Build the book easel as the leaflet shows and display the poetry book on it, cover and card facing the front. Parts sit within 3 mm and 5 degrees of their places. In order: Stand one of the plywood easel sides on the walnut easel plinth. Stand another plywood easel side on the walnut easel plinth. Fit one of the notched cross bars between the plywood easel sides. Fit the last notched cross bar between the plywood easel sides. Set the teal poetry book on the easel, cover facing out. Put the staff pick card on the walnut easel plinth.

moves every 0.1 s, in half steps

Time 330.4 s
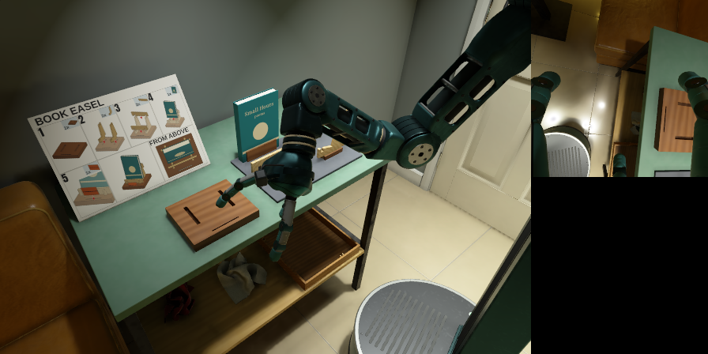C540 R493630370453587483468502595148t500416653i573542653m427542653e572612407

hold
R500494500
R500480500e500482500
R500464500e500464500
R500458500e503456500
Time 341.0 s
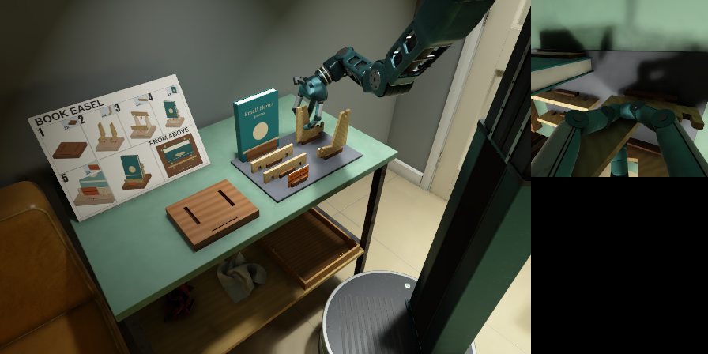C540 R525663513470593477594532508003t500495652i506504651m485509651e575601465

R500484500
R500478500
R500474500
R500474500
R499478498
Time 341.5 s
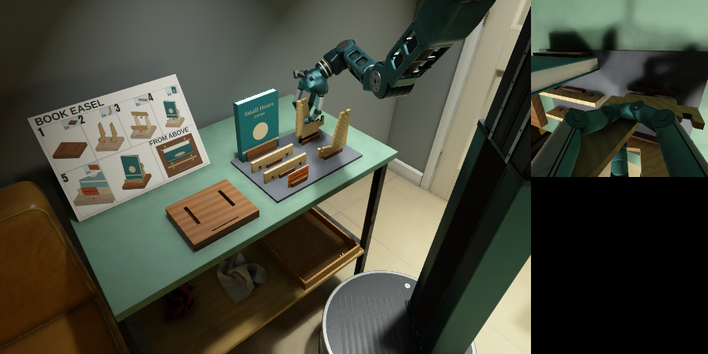C540 R525657513470593478594532508003t500495652i506504651m485509651e575602464

R499484498
R500490500
hold
hold
hold
R500496490509490499500
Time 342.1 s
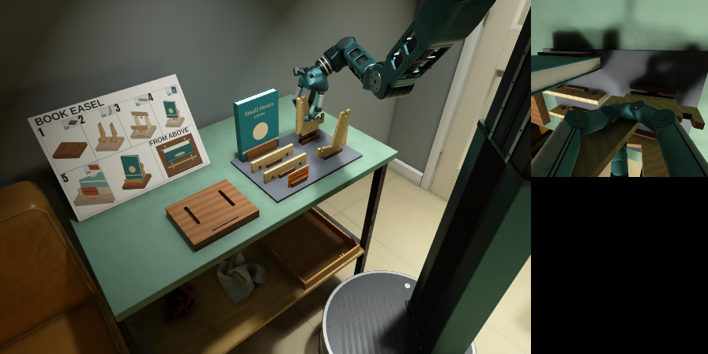C540 R525655513470593477594532508003t500495652i506504651m485509651e575602464

R497494478518480497500
R494492463528470498500
R492488454537460496500
R493486444544452496500
R491486438548446496500
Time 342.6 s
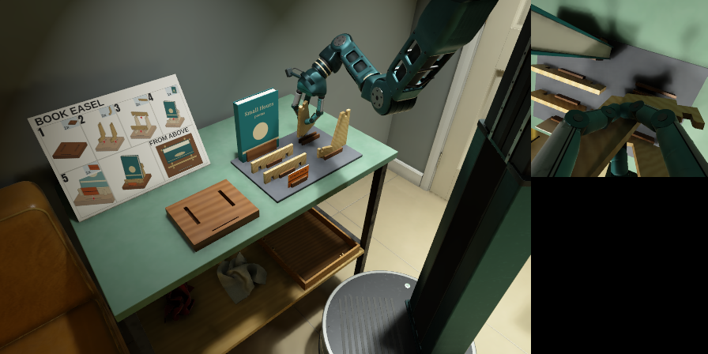C540 R524652504477597497587522544003t500495652i506504651m485509651e575609452

R490490436550444495500
R488490438549442493500
R487492439547442494500
R485494440547442494500
R480498440544442494500
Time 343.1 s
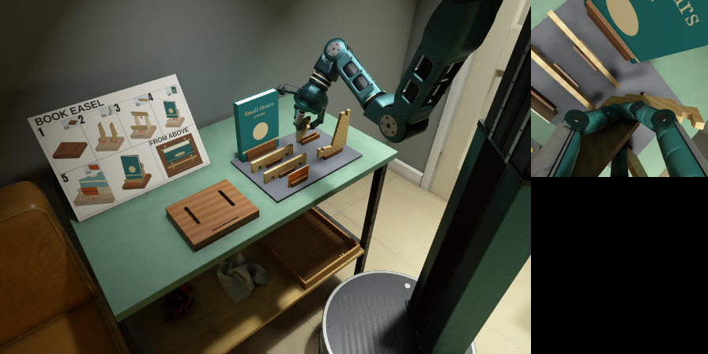C540 R521650488475592529552488585003t500495652i506504651m485509651e577615433

R477500443544440494500
R474502445541438493500
R470504450540436491500
R466504455538436491500
R463506460536436489500
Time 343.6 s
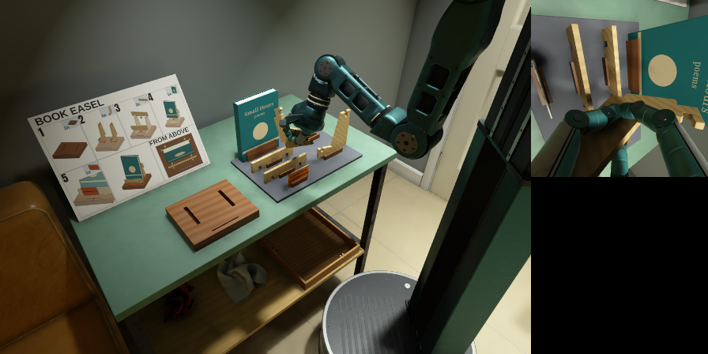C540 R513650475460580544498451587003t500495652i506504651m485509651e581617422

R459506463535436488500
R457504466534436486500
R456504468533434484500
R457504469532434483500
R455504470533434482500
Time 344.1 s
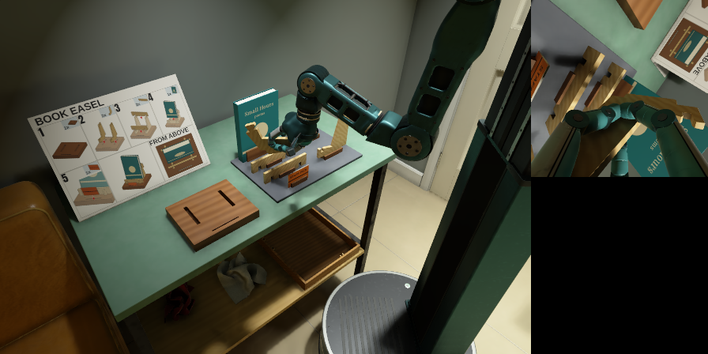C540 R501652466444573539447432551003t500495652i506504651m485508651e579617421

R453504472532434480500
R452502473531434478500
R453502474531436478500
R453500474531436478500
R451500475530434477500
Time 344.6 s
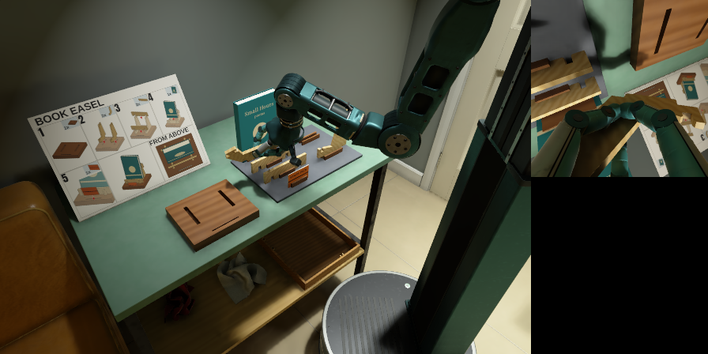C540 R488652458439575525421439490003t500495652i506504651m485508651e570616422

R451500475529434475500
R453500474531436474500
R454500476531436474500
R455500478531436474500
R456500479529436472500
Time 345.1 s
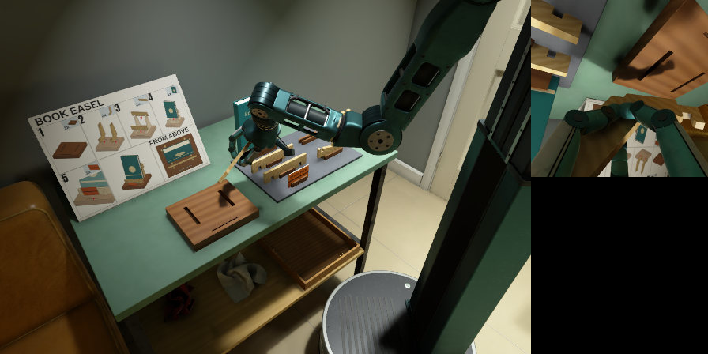C540 R476653452448584512434469431003t500495652i506504651m485508651e558612421

R459500480529438472500
R463500482529438472500
R466502482529440472500
R473504485528444473500
R478504489526450475500
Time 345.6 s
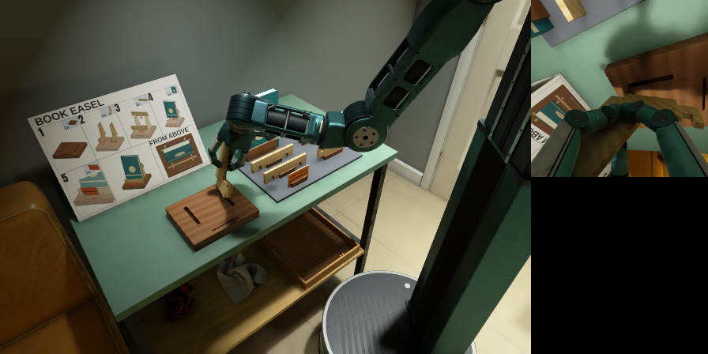C540 R467654447465593511479504402003t500495652i506504651m485508651e549608419

R485504493520458479500
R491504494516468484500
R496512498509482492500
R499516498
R501514502
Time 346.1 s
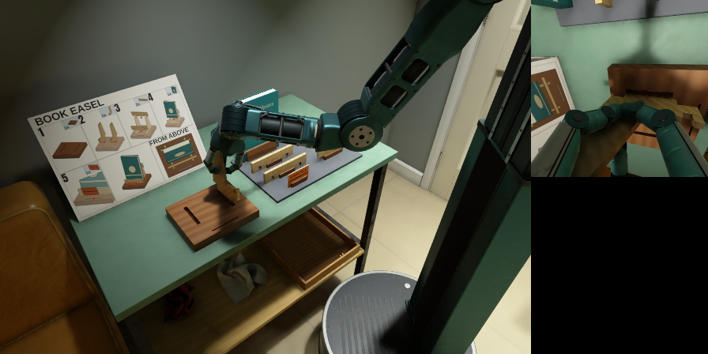C540 R464656446474595515505517402003t500495652i506504651m485508651e546607418

hold
R500500500
hold
hold
R500502500501502502500
R500506500
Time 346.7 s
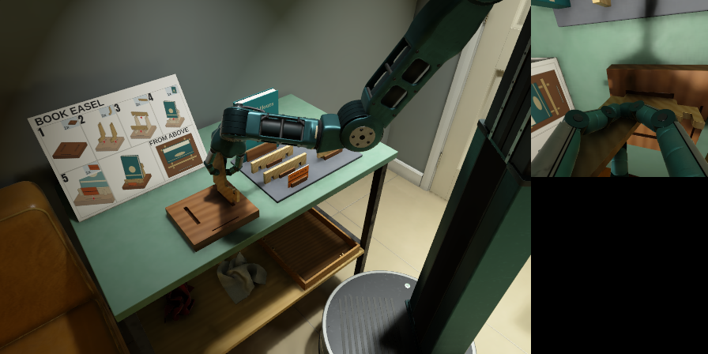C540 R464657446473595516503517402003t500495652i506504651m485508651e546607418

R502508499
R502508499
hold
R501504502
R502502503
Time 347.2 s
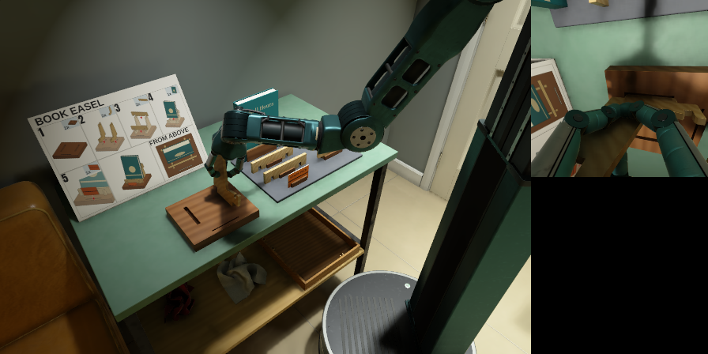C540 R465659446473595516504517402003t500495652i506504651m485509651e547607417

R505502504
R505500504
R506500505
R506500505
hold
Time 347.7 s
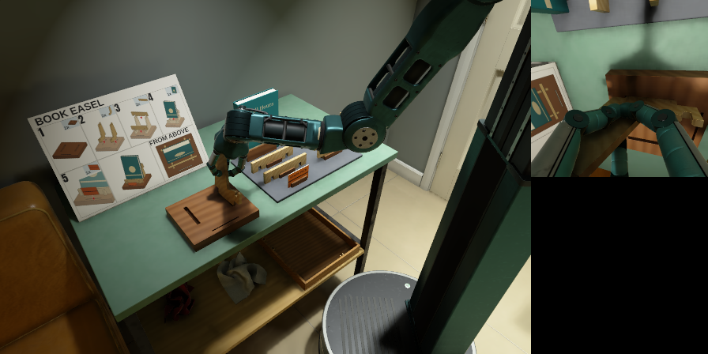C540 R466659447473595516503517402003t500495652i506504651m485509651e548608418

R495504496504500495500
R486504490506500491500
R487502492505500494500
hold
hold
